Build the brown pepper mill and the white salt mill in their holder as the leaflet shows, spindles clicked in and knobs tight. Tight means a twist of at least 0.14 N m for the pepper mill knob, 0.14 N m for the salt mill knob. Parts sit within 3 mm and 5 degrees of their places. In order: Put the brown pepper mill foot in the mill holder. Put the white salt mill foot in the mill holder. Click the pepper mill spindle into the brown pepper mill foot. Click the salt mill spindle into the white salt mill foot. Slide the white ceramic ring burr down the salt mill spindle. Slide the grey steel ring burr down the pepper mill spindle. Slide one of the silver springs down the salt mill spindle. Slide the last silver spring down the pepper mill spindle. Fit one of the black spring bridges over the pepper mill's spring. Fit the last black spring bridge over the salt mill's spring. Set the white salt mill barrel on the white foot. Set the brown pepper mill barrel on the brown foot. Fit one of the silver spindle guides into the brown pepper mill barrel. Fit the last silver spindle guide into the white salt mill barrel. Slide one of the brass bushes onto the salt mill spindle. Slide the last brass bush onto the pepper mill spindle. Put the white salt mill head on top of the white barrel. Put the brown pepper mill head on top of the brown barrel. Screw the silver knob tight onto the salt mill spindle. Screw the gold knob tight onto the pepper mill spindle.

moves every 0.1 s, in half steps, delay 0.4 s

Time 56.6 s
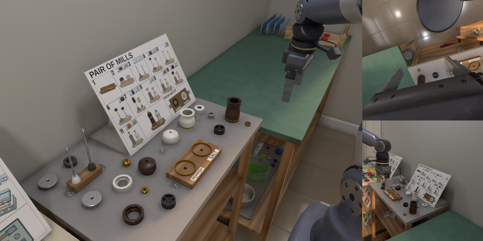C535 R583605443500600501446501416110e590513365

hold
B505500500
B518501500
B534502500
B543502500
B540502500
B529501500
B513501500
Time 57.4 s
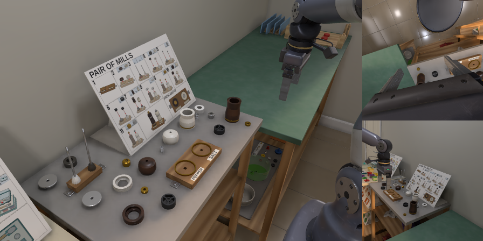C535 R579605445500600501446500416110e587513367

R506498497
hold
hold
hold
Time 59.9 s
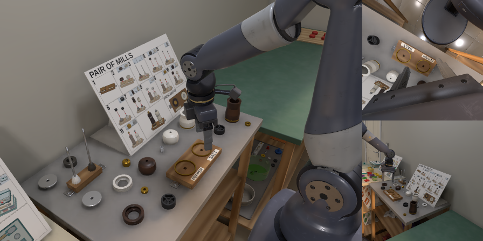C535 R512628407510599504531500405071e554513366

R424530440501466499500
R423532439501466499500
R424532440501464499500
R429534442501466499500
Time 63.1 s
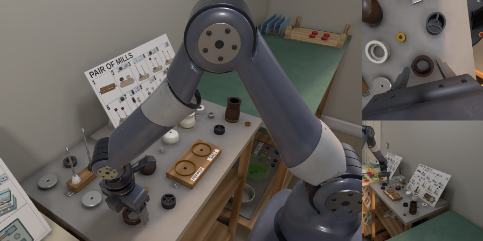C535 R470658372509598515585500447071e515533357

R501498501500500500490
R501498501500500500490
R501498501500500500490
hold
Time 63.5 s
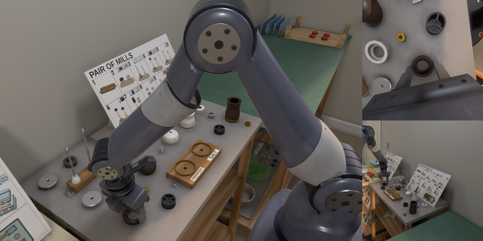C535 R470658372509598515585500447055e515533357

hold
hold
R503500500
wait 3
R504476504500502500500
R513456512500504500500
R534452537500508500500
R556460563500514500500
R568474577500520500500
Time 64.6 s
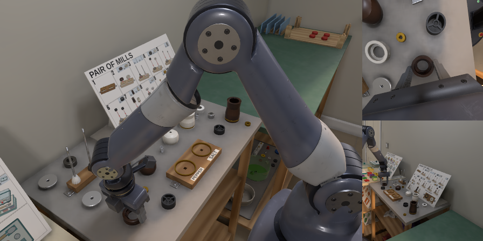C535 R470658372510598515585500447055e516532357

R571486580500520500500
R572492584500520500500
R572492584500520500500
R572492581501520499500
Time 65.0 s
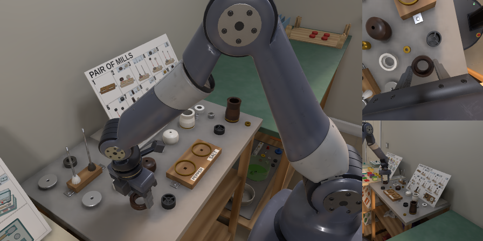C535 R478648381510598514580500440055e526525362

R569492578501520499500
R556494563500516500500
R543494548500512500500
R521496525
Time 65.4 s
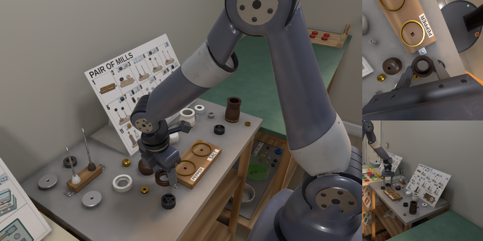C535 R493647399512599512570500428055e534522371

R507498507501502499500
hold
R500500500
R500502500
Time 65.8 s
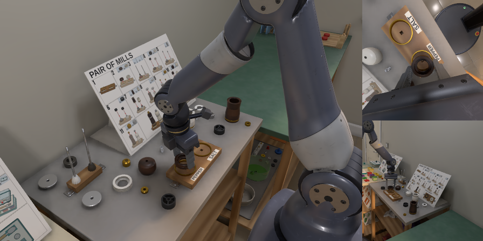C535 R504646411513599510562500422055e538521375

R500510497
R498520496
R498526496
R499526499
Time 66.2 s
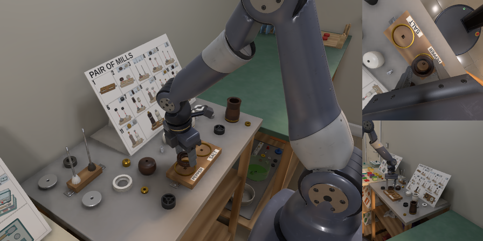C535 R504646412514598511561500421055e538521376

R500520500
R501512501
R503506500
hold
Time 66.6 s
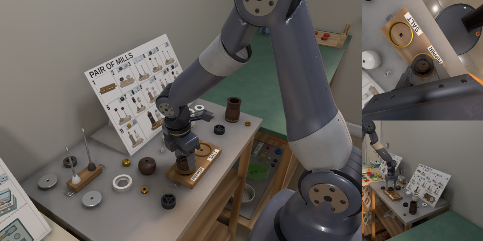C535 R504650411514598511561500421055e535524378

hold
R501500499500500500513
hold
hold
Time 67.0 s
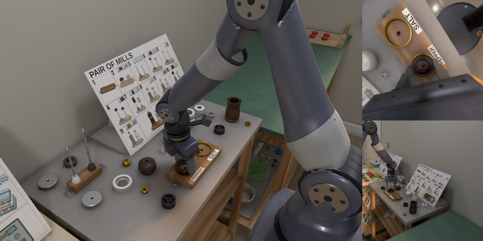C535 R504653411514598511561500421055e534524378

hold
R501494501
R501486501
R496470499500498500500
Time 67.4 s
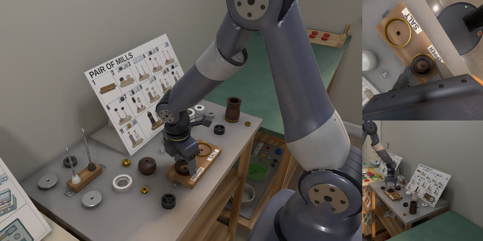C535 R504653411514598511561500421068e534525378

R486452495500492500500
R469452490501482499503
R453470486503472497500
R442488486504466496500
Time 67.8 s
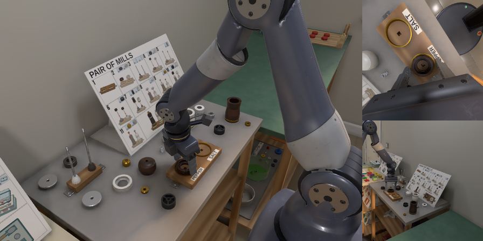C535 R504651411514598511561500421068e536523377

R440498485504466496500
R440502485506466497500
R440504485504466498500
R440504485504466498500
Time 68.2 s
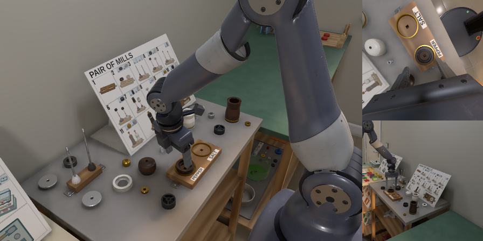C535 R495643409513598515573500432071e535522372

R437504485504466498500
R439504484504466498500
R440502485506466500500
R440506485506466500500
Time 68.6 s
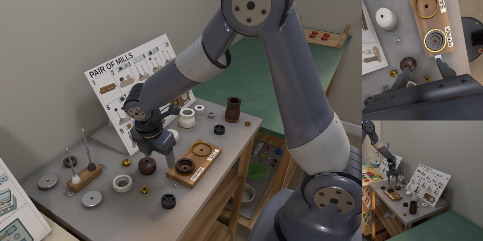C535 R482643406511597521588500453071e528525370

R440510485506468500500
R449520488504472501500
R467528491503480500500
R484524496501490501500
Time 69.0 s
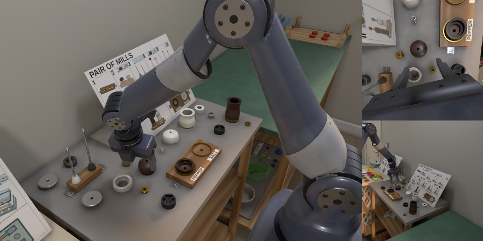C535 R468644402507596528597500477071e521529367

R496512499
hold
R503500500500500500500
hold
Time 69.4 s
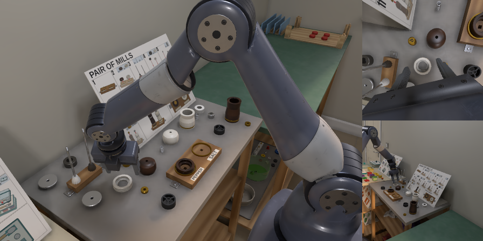C535 R458649400502595531600499495071e515534366

R501504499
R501514499
R501524499
R501528499499500499500
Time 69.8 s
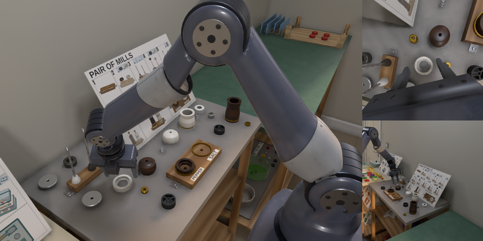C535 R458650400501595531600500495071e515534366

R501526499
R503518500
R503508500
hold
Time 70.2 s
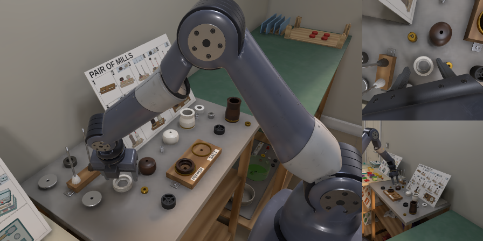C535 R458655399502595531600500495071e512537366

hold
R503498500500500500460
R503498500500500500460
R501498501501500501460
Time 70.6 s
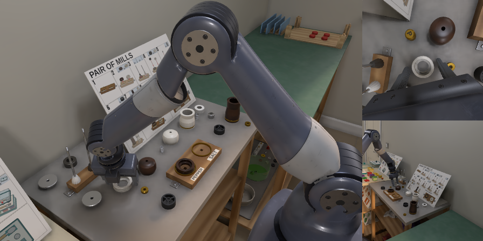C535 R458658399502595531600499495071e511538367

R501498501501500501460
R503498500500500500460
R503500500500500500490
R501500501500500500490
R503498500500500500490
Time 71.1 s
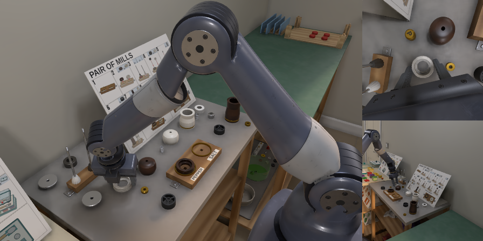C535 R458658399502595531600500495055e511538367

hold
hold
R500500500
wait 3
R504478501
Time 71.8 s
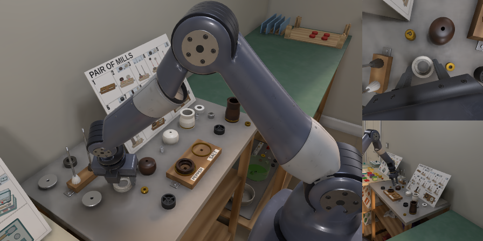C535 R458658399502595531600499496054e511538367

R509458505
R527442515499506501500
R548438525500512500500
R568452539500518500500
R581476545500522500500
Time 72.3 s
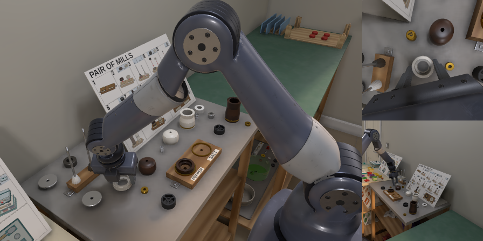C535 R458653400502595531600500496054e513536366

R588490549500524500500
R588496549501522499500
R589498551501522499500
R591498549500524500500
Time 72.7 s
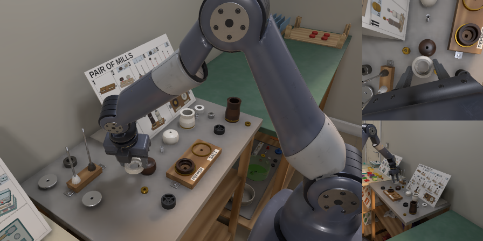C535 R472644407505595530599500483054e524528369

R589498548500524500500
R587500548501522499500
R587500548501522499500
R581502545500522500500
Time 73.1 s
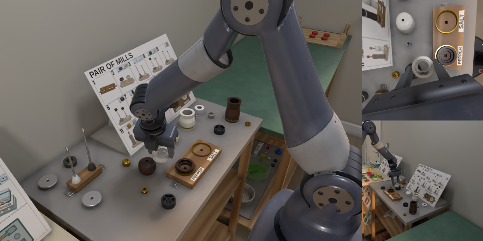C535 R491644418510595529594500466054e533524374

R565506536500518500500
R546508524501512499500
R524504512
hold
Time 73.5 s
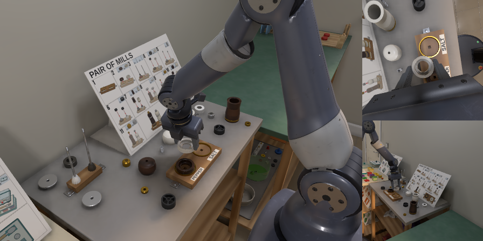C535 R509644428515595527587500451054e540522379

R500500500500500500500
R500500500
R501500501
R507508504
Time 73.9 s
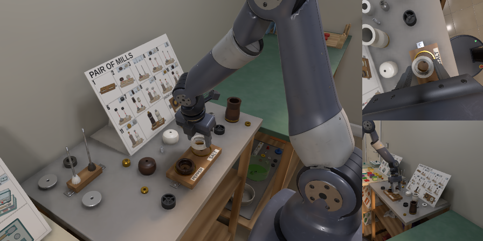C535 R515645432517595527584500446054e542522381

R513520507
R511526505
R507526501
R503520500
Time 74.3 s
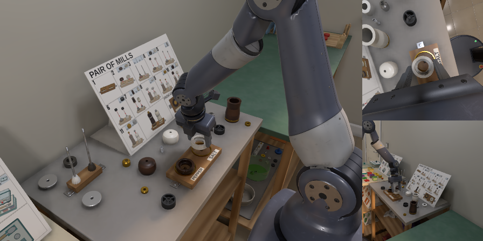C535 R516646432517595526584500446054e542522382

R501514499
R501506499
hold
hold
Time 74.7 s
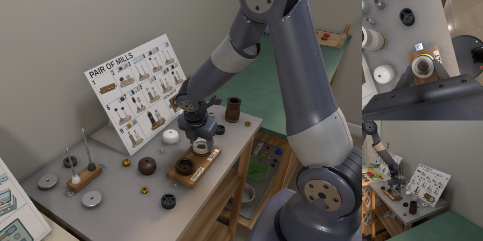C535 R517651433517595526584500446054e539524385

R501500499500500500514
hold
hold
R501500501
R501494501
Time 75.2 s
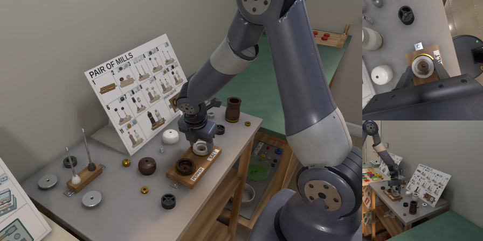C535 R517652433517595526584500446054e539525386

R500482500
R491464497500498500500
R476442494499492501500
R454432487499486501460
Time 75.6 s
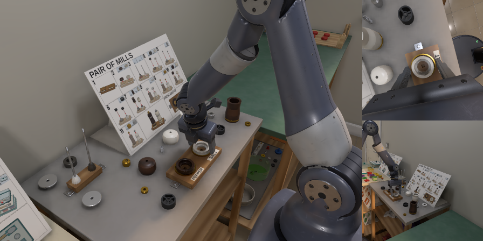C535 R517652433517595526584500446068e539525385

R430436481500478500460
R410446476499474499462
R401452474497472500500
R403458475499470501500
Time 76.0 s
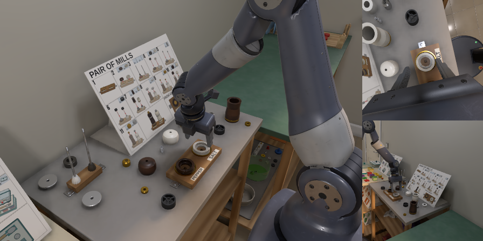C535 R512641431515595527587500451062e543520379

R403458475499470501500
R401458474499470501500
R401456474499470501500
R403458475497470500500
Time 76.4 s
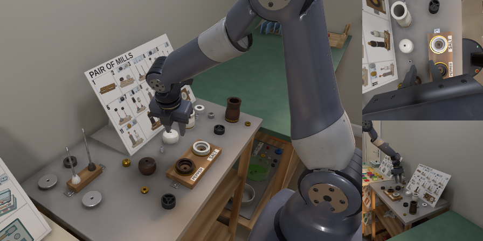C535 R491630426509595529596500471026e540520373

R403458475497470500500
R401456474497470503500
R401454471497470503500
R404460474499472501500
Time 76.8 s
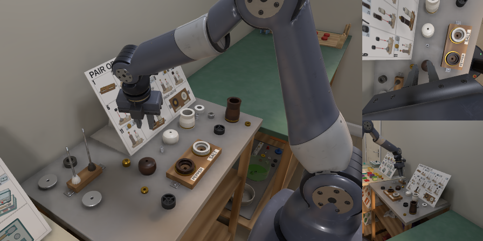C535 R469621420503596529600499493024e533522371

R401464474499470501500
R416478476499474501500
R441500484500482500500
R467510491500490500500
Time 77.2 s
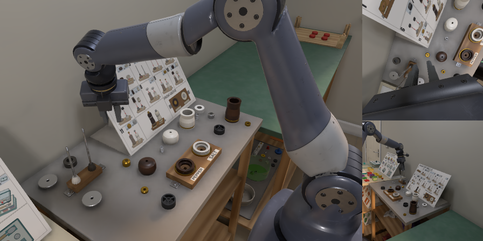C535 R448612414496596527599500515024e524527369

R489506498
R500500500
hold
hold
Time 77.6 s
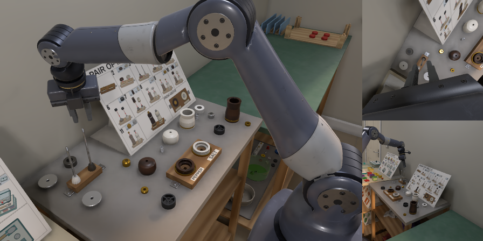C535 R433610410493596526596499529024e516534369

hold
R504510498
R506522497
R504536498501498501500
R504546498
R504544498
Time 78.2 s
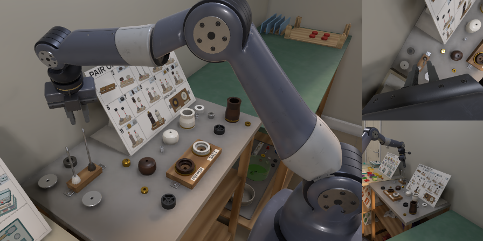C535 R433611410492596526596500529024e516534369

R503534500499500501500
R501522501
R503514500
hold
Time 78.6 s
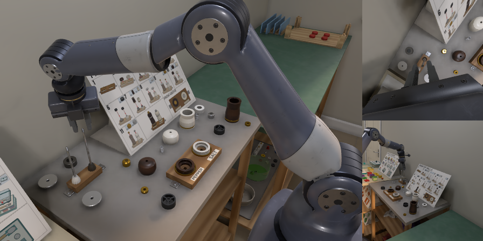C535 R433618410492596527595500530024e515535369

hold
R503498500500500500476
hold
hold
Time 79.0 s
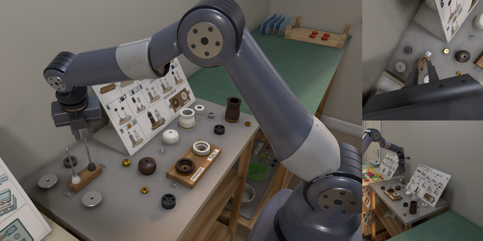C535 R433624410491596526595500530024e513537370

hold
hold
hold
hold
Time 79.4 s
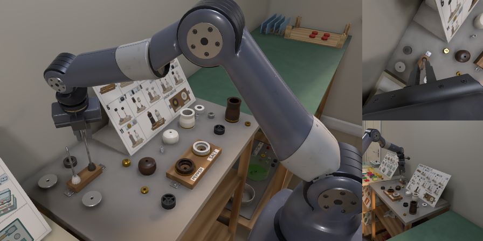C535 R433624410491596526595500530007e513537370

hold
R503490500
R503480500
R504466501
R513456501
R544454500
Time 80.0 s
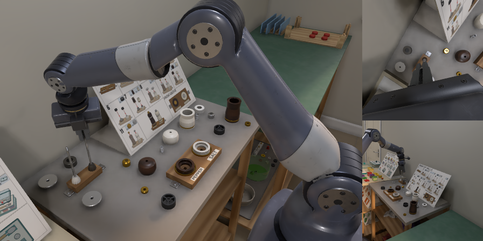C535 R433624410491596526595500530005e513537370

R579458500
R602474502
R610490502
R615500500
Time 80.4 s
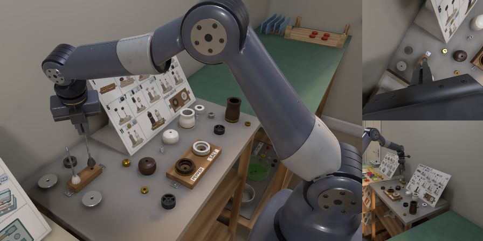C535 R435617410491596526595500530005e518532369

R613502499
R615502500
R615500500
R615500500
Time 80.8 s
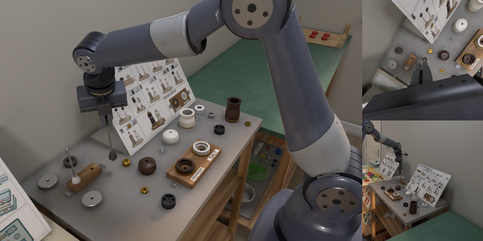C535 R457613410491596526595501530005e536520366

R609502501
R588502500
R565500501
R534500502
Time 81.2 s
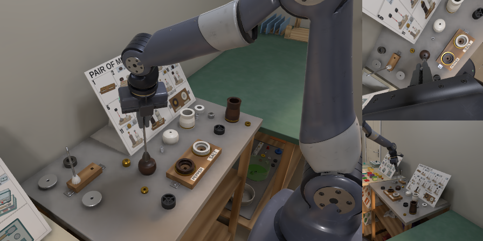C535 R481614410491596526595501530005e554513361

hold
R500500500
hold
hold
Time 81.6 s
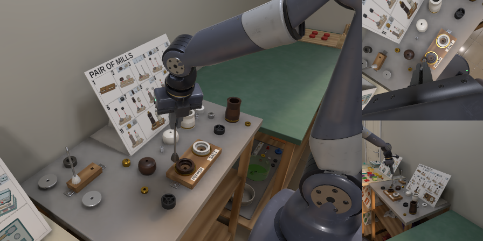C535 R498614410491596526595501530005e564511358

hold
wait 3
R513506504
R526516508
R524526506
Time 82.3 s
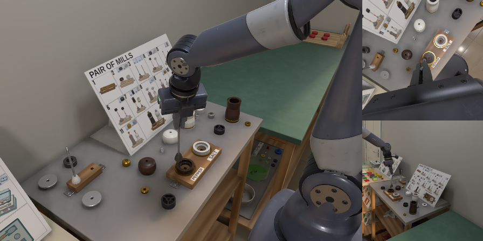C535 R499614410491596526595500530005e563511358

R517532502
R507528501500500497500
R503520500
R500514500
R501510501
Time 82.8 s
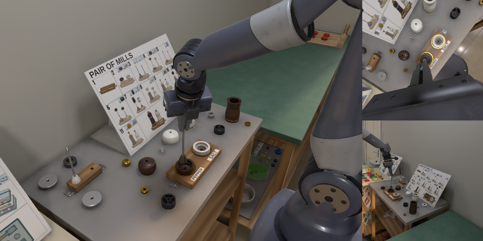C535 R502617411491596526595500530005e564511358

hold
hold
hold
R501504499
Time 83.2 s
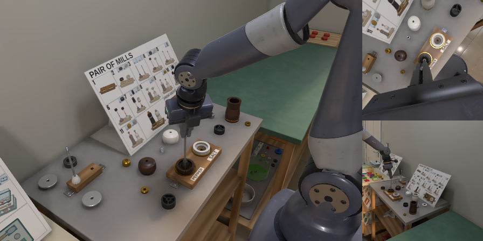C535 R503623411493596526595499530005e561511360

R501510499
R500512500
R501512501500500503500
R501518501
